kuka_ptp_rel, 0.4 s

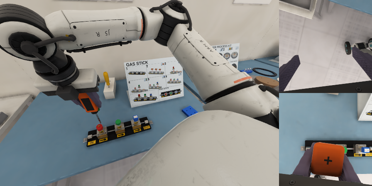R joints 114 21 -94 105 -82 96 -64, 440 -77 1090, 25 -16 -96, -54 -84 0, 42. L joints 10 129 -1 90 129 -99 -1, 330 501 1210, 0 0 -100, 0 -100 0, 128. Torso joints 389. Base. Head -41 41. Camera 134 -56 1365, 56 -50 -66, -66 -75 0

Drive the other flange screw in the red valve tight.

R: PTP_REL {A1 -3.96, A2 1.38, A3 -3.07, A4 3.06, A5 -4.79, A6 -3.42, A7 1.75}
R: GRIP(31.8)
L: PTP_REL {A1 -0.12, A2 0.07, A3 0.09, A4 0.01, A5 0.05, A6 0.03, A7 0.06}
